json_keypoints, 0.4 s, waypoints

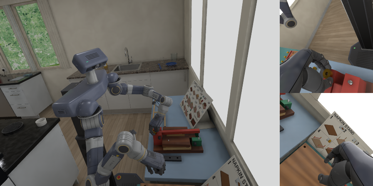R 415 -359 242, 0 0 -100, 99 17 0, 18, tips 15 24 125, 16 69 125, 7 44 74, -10 40 66, -22 39 59. L 381 35 138, 0 0 -100, 70 72 0, 18, tips 15 -33 124, 24 -65 125, 6 -67 125, -10 -42 56, -22 -41 51. Base. Camera 487 -846 887, -18 88 -43, 98 13 -13
{"right": {"points": [414.7, -358.7, 361.9, 396.0, -362.3, 241.9, 433.2, -355.8, 241.8], "thumb": [15.0, 23.6, 124.8], "index": [15.6, 69.1, 125.4], "middle": [6.6, 43.7, 73.8], "ring": [-9.9, 40.0, 65.7], "little": [-21.6, 39.1, 59.0]}, "left": {"points": [381.1, 35.1, 258.0, 394.4, 49.0, 138.0, 368.0, 21.8, 137.9], "thumb": [15.0, -33.0, 123.5], "index": [23.8, -65.2, 124.8], "middle": [5.6, -66.6, 125.1], "ring": [-10.1, -42.5, 56.1], "little": [-21.8, -41.4, 51.3]}, "base": [0.0, 0.0, 0.000]}

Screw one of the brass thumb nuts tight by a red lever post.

{"right": {"points": [414.1, -358.9, 362.0, 395.5, -362.5, 242.0, 432.6, -356.0, 242.0], "thumb": [15.2, 22.8, 124.8], "index": [15.5, 69.0, 125.4], "middle": [6.5, 43.9, 73.9], "ring": [-9.9, 39.9, 65.7], "little": [-21.4, 39.1, 59.0]}, "left": {"points": [380.9, 34.3, 258.8, 399.9, 38.8, 138.7, 360.9, 29.2, 138.9], "thumb": [16.0, -31.8, 123.6], "index": [23.8, -67.1, 124.9], "middle": [5.6, -67.6, 125.1], "ring": [-9.9, -41.6, 56.0], "little": [-21.4, -41.5, 51.6]}}
